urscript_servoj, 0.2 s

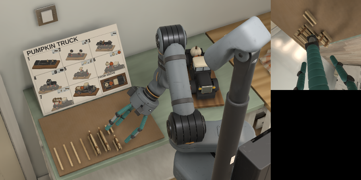R joints -56 80 49 127 59 52 -99, 454 212 106, 13 68 -72, -12 -71 -69, 93. Torso joints 829. Base. Camera -516 731 1519, 58 -36 -73, -55 -83 -2
servoj([-0.9705, 1.3897, 0.8568, 2.2094, 1.0220, 0.9149, -1.7203])
rq_move(69)
set_torso([0.829])
set_base([0.000, 0.000, 0.0000])

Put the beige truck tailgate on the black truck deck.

servoj([-0.9782, 1.3910, 0.8676, 2.2048, 1.0327, 0.9095, -1.7254])
